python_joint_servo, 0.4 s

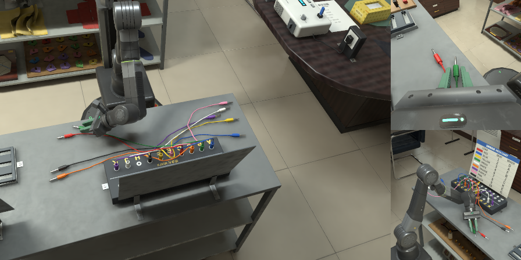R joints 6 32 100 -48 79 -45, 423 -247 18, -37 -69 -62, -88 47 1, 23. Torso joints 227. Base. Camera 1375 -250 1232, -54 29 -79, 33 94 12
arm.servo_j([0.107, 0.560, 1.744, -0.839, 1.376, -0.785])
arm.gripper.move(0.023)
torso.move(0.227)
base.move(0.000, 0.000, 0.000)

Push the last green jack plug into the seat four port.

arm.servo_j([0.105, 0.559, 1.748, -0.843, 1.374, -0.776])
arm.gripper.move(0.000)
